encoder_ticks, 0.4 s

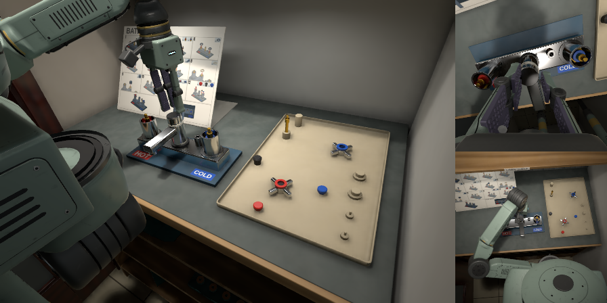R joints -94 108 57 120 57 105 151, 528 162 157, 3 -1 -100, -11 -99 1, 29. Torso joints 581. Base. Camera 190 -288 403, 61 53 -59, 61 -79 -9
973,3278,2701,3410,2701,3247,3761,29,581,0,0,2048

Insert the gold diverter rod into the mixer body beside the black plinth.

1047,3321,2715,3407,2733,3163,3597,21,581,0,0,2048
